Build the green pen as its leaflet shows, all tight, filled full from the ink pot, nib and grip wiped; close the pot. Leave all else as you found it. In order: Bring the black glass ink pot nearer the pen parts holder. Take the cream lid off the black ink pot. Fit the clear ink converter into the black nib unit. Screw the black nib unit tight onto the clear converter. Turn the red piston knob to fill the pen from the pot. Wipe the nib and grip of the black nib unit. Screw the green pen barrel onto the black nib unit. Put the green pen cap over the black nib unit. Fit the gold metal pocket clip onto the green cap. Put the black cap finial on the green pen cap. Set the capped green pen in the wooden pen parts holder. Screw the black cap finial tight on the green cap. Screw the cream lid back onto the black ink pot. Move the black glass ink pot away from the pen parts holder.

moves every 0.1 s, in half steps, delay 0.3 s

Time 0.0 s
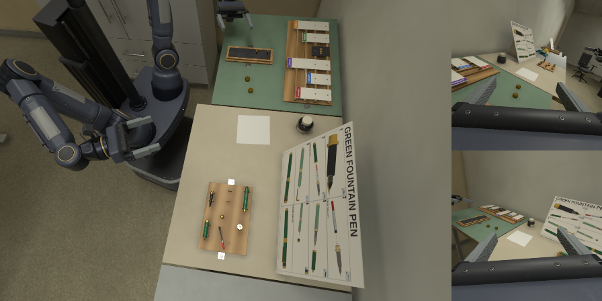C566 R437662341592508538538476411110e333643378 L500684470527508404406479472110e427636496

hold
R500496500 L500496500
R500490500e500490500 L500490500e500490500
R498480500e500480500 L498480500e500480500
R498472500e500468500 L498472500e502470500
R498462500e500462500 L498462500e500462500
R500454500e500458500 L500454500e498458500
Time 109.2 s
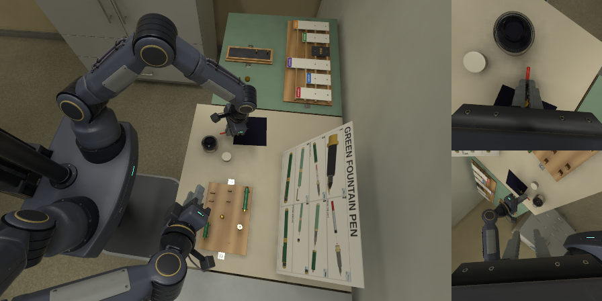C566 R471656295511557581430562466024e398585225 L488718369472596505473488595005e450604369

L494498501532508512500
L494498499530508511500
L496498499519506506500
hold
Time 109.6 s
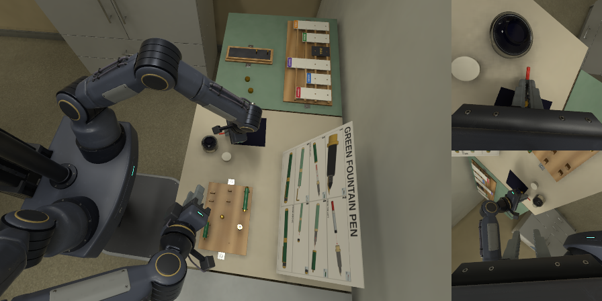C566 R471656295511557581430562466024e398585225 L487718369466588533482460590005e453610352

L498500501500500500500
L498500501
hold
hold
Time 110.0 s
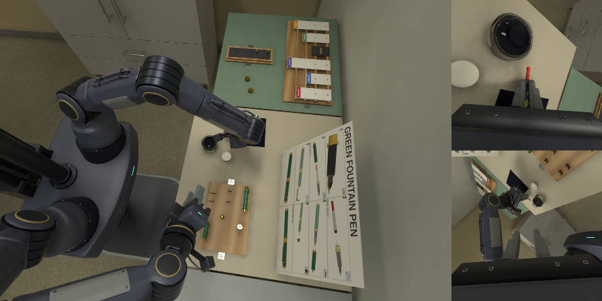C566 R471656295511557581430562466024e398585225 L487718369464584541486452586005e453612347

L498476501
L498454500496504501500
L495442486478518505500
L490444471460536511500
L487448460450546511500
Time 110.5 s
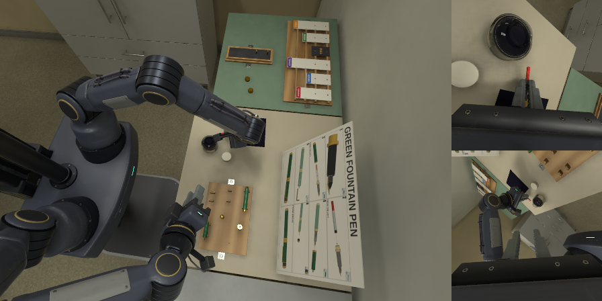C566 R471656295511557581430562466024e398585225 L487716369464584541486452586005e453611347

L484454453449548509500
L482456446448550504500
L483460443448552502500
L483460443449554498500
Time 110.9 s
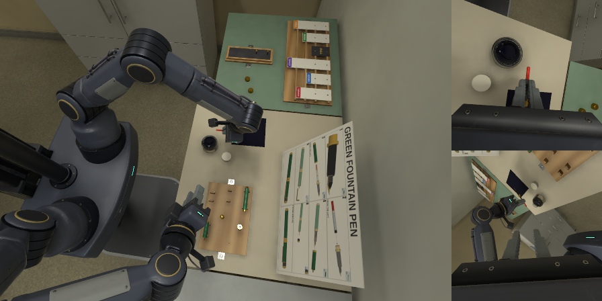C566 R471656295511557581430562466024e398585225 L486705364467590528509474596005e447600356

L483462443450552494500
L481460442451552489500
L481460440452552485500
L483462441455554481500
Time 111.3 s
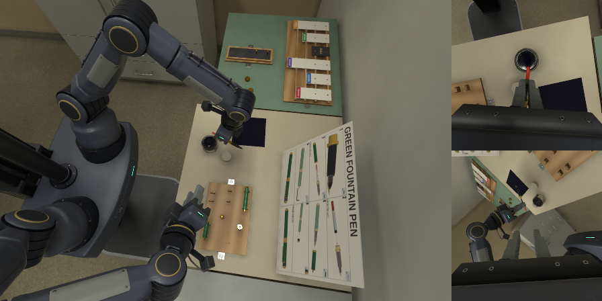C566 R471656295511557581430562466024e398585225 L482696352471596504545509589005e440592368

L483462441456554479500
L483460441456552475500
L483460441457550472500
L483458441458552468500
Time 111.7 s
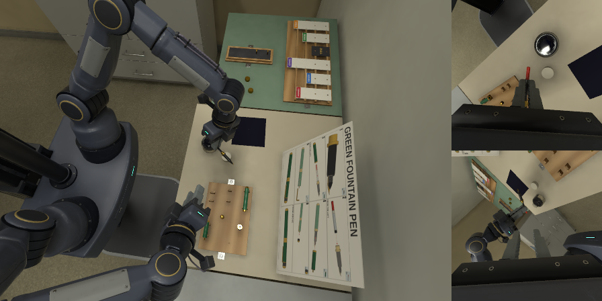C566 R471656295511557581430562466024e399585225 L479687338479595478580529553005e432587380

L485460443461548464500
L486462447463544465500
L487464452468538468500
L491470459482522479500
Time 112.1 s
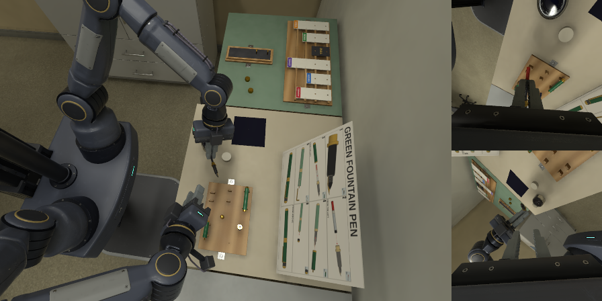C566 R471656295511557581430562466024e399585225 L476680327486590459596522517005e428586386

L494476466492510490500
L494486480
L497494493498500500500
hold
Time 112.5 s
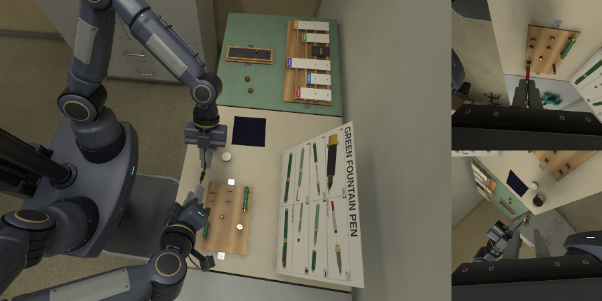C566 R471656295511557581430562466024e399585225 L474673317492582444599501488005e424585391

hold
R498506508
R498512516
R500518525 L498498501
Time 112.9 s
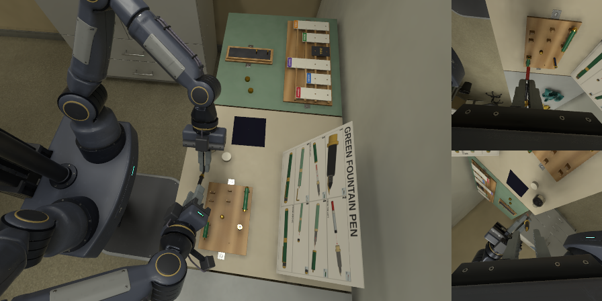C566 R471656295511557581430562466024e399585225 L473671314493581442599500487005e424585391

R501520531498500500500
R502522535e526506512
R502522533
R502518525
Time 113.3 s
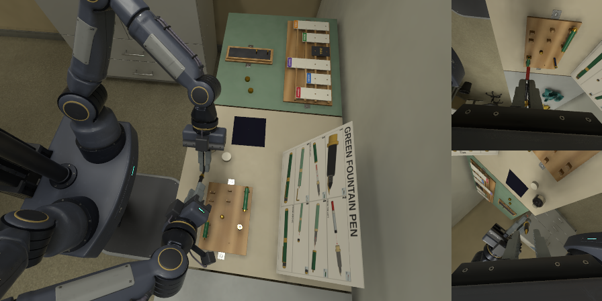C566 R471658298511557581430562466024e401586226 L473671314493581442599500487005e424585391

R500512516
R498504508
hold
hold
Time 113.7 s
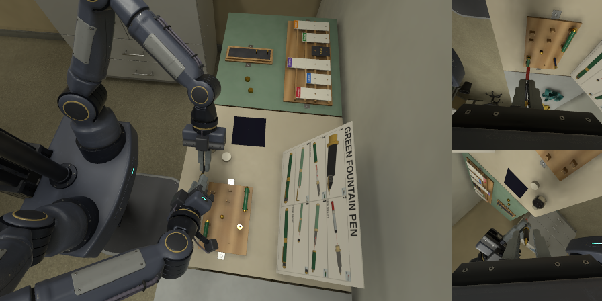C566 R472663304511558581430562465024e406587227 L473671314493581442599500487005e424585391

R498498500500500500482
hold
hold
hold
hold
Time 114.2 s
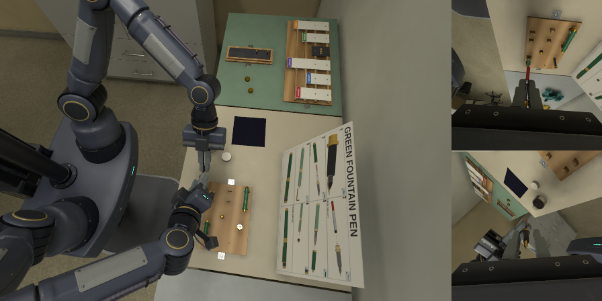C566 R472663305511558581430562465024e406588228 L473671314493581442599500487005e424585391

hold
hold
R498500501500500500497
hold
hold
L498498500500500500515
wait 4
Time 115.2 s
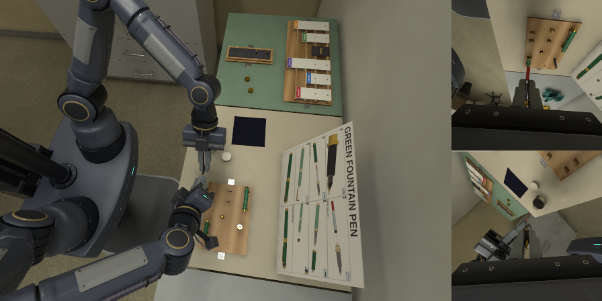C566 R472663305511558581430562465008e406588228 L473671314492582443599500487005e424585391

hold
L499498504
L501488523
L505476542500496502500
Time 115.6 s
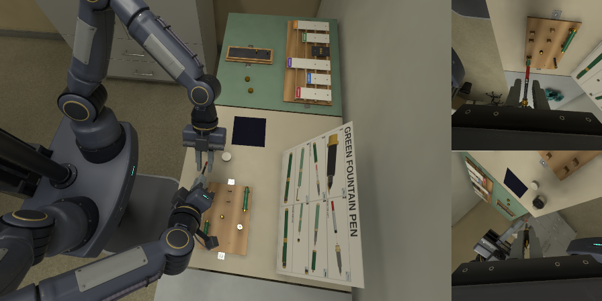C566 R472663305511558581430562465008e406588228 L473671314492582443599500487020e424585391

R498498500 L512476552498476516500
L520488548498454534510
L530508532499438549500
L536524514497432555500
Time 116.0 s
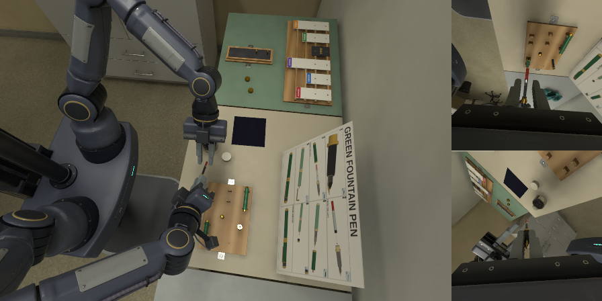C566 R472663305511558581430562465008e406588228 L474668320493581442599502490020e422584393

L535534500497430557500
L534538496499430557500
L533540491499432559500
L533540489498434561500
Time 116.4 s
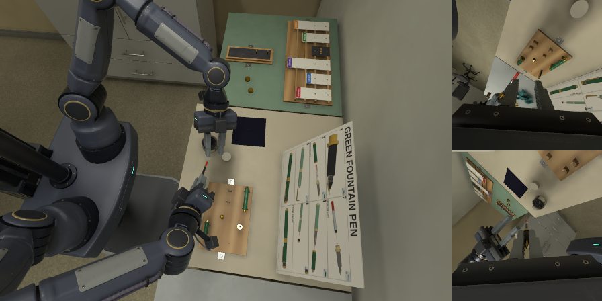C566 R472663305511558581430562465008e406588228 L482672325492577437583541539030e426587393

L534540487498434561500
L532540487498436561500
L530540486500434564500
L530538486500438564500e542532469
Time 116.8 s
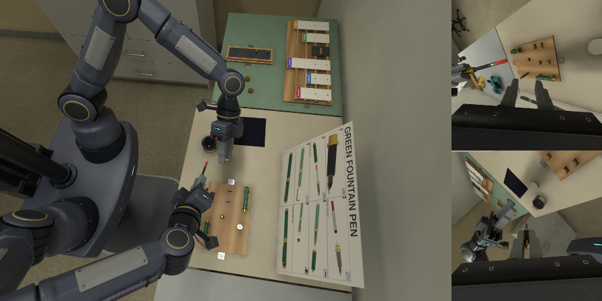C566 R472663305511558581430562465008e406588228 L489680324490573432539565565030e434591390

L530540486499438566500
L530542484499440567500
L528542484498440569500
L528540484499442567500
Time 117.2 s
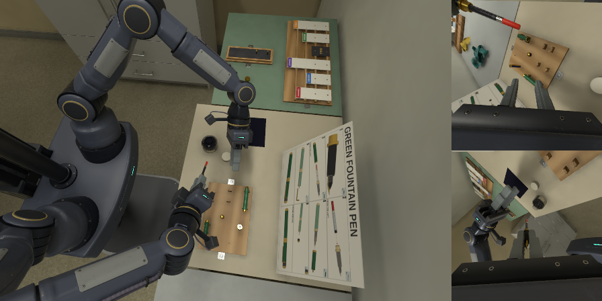C566 R472663305511558581430562465008e406588228 L495688321490568427474569568030e442598384

L524540483501444568500
L523540481500446570500
L518540477500452564500
L509540478500460553500
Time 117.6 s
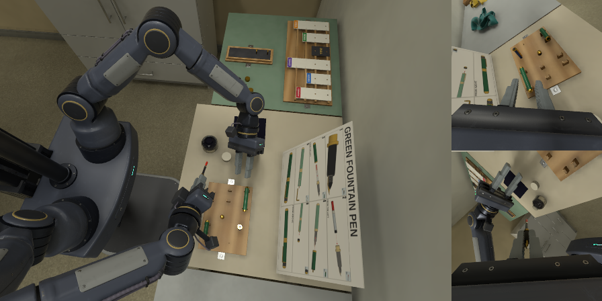C566 R472663305511558581430562465008e406588228 L502697317490562422420542544030e451607379

L502538474499476531500
L498532475499490512500
L495518485
L497504495
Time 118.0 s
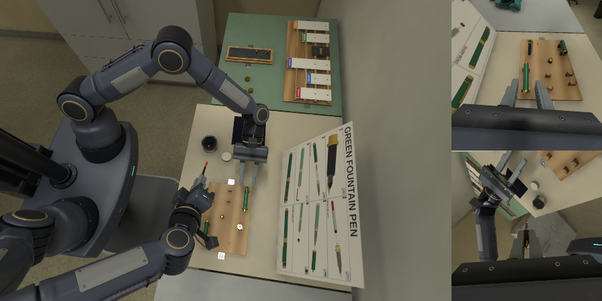C566 R472663305511558581430562465008e406588228 L505707312489557419401501514030e458618373

hold
hold
L498506491
L496512481
L493520470
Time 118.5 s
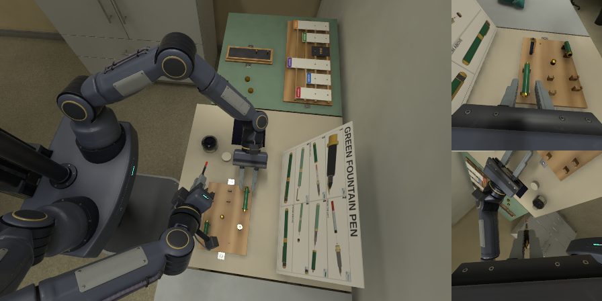C566 R472663305511558581430562465008e406587228 L505710310489557419401500513030e459619372

L494522466
L493520470
L496512481
L496504491
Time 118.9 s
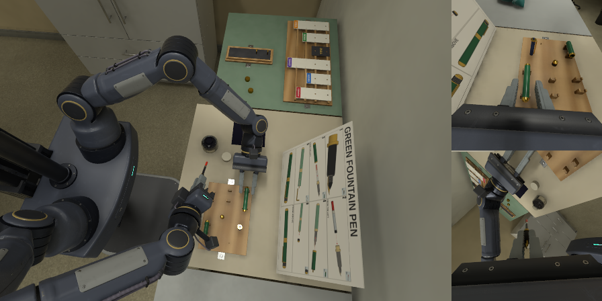C566 R472663305511558581430562465008e406588228 L505712306489557419401500513030e459621370

hold
hold
L498500501500500500478
hold
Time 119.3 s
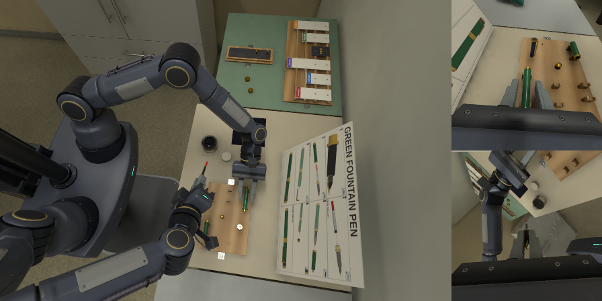C566 R472663305511558581430562465008e406588228 L504715302489557419401500513030e461624368

hold
hold
hold
hold
hold
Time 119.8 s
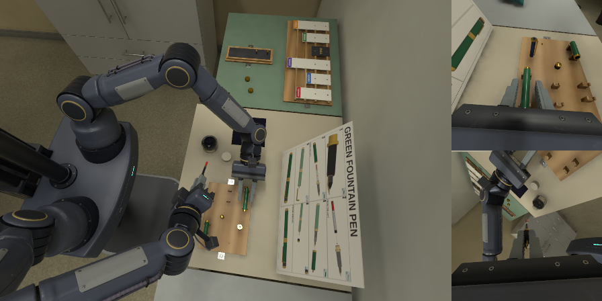C566 R472663305511558581430562465008e406588228 L504716302489557419401500513018e461624368

L498498500500502500495
hold
hold
hold
L496474501
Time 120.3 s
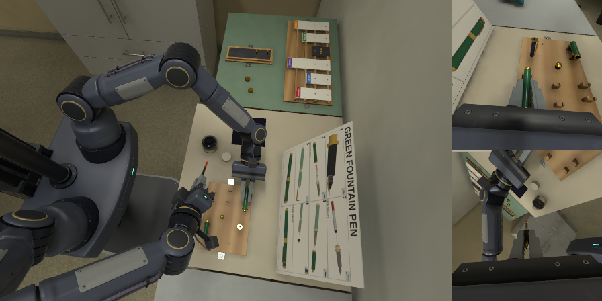C566 R472663305511558581430562465008e406588228 L504716302489557419401500513013e461624368

L492450506496500499500
L478434524485500501500
L463436545472500504500
L451442558466500504500
